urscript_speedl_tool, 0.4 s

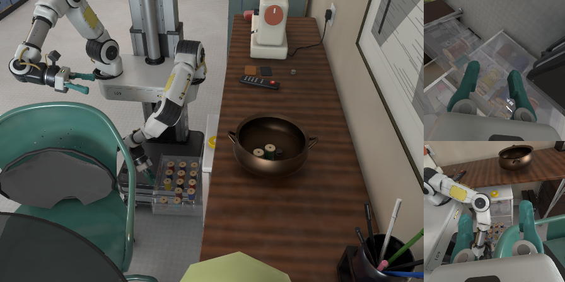R -390 591 928, 96 27 2, 5 -8 -100, 72. L -262 1150 1017, 47 75 -46, 2 51 86, 44. Camera 1545, 0 67 74, 100 0 0

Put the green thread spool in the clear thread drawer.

speedl(in_tool([0.000, 0.000, 0.000, 0.00, 0.00, 0.00]), a=5) # right
rq_move(0) # right
speedl(in_tool([-0.088, -0.112, -0.147, 0.02, -0.08, -0.83]), a=5) # left
rq_move(99) # left
